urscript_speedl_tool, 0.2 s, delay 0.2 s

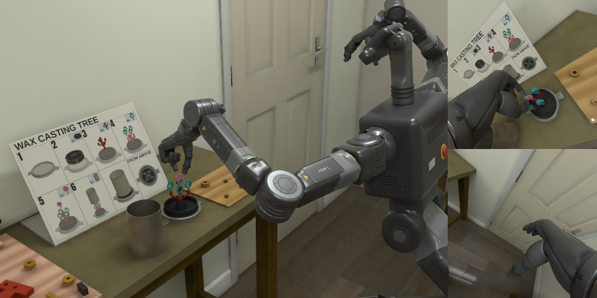R 493 506 1883, 0 100 0, -78 0 62, 96, tips 15 -12 123, 21 106 124, 4 106 125, -13 107 122, -28 104 102. L -150 646 1308, 0 100 0, 80 0 -60, 8, tips 15 -30 124, 15 -63 125, 7 -43 72, -10 -39 63, -22 -40 57. Base. Camera 787, -2 41 91, 100 4 0

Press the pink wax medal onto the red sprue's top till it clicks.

speedl(in_tool([0.000, 0.000, 0.000, 0.00, 0.00, 0.00]), a=5) # right
rq_move(0) # right
set_thumb([0.000, 0.000, 0.000]) # right
set_index([0.000, 0.000, 0.000]) # right
set_middle([0.000, 0.000, 0.000]) # right
set_ring([0.000, 0.000, 0.000]) # right
set_little([0.000, 0.000, 0.000]) # right
speedl(in_tool([0.000, 0.003, -0.002, 0.00, 0.00, 0.00]), a=5) # left
rq_move(230) # left
set_thumb([0.000, 0.000, 0.000]) # left
set_index([0.001, -0.005, 0.000]) # left
set_middle([-0.002, -0.004, 0.006]) # left
set_ring([0.000, -0.004, 0.007]) # left
set_little([0.001, 0.009, 0.012]) # left
set_base([0.000, 0.000, 0.00])
